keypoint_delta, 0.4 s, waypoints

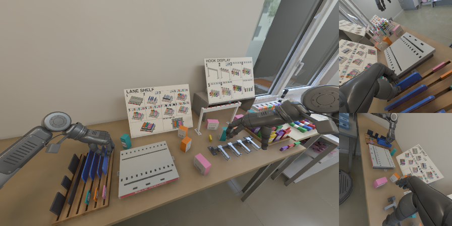R 291 318 293, 0 100 0, -89 0 45, 96, tips 15 -12 123, 21 106 124, 4 106 125, -13 107 122, -28 104 102. L -285 447 325, -1 100 0, -95 -1 -31, 0, tips 15 -39 124, 24 -54 125, 6 -54 125, -9 -41 58, -21 -40 53. Base. Head -18 31. Camera 529, 1 56 83, 100 -2 0

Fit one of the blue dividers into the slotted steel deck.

R500499499 L556454466t503479491i498510496m499511494r499499499l500499499
